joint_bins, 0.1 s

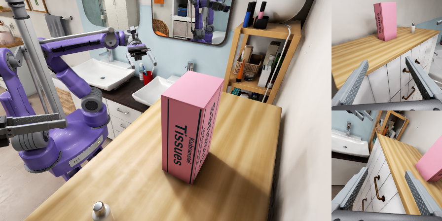R joints 41 -9 81 76 106 60, 366 -205 1323, 38 88 -28, 90 -28 34, 80. L joints 45 -30 79 85 84 87, 351 197 1325, 76 -63 -17, -63 -77 0, 80. Torso joints 313. Camera 789 -370 1626, -40 69 -61, 86 51 0

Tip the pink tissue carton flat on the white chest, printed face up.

127 130 128 130 124 132 127 120 128 125 127 118 128 127 128
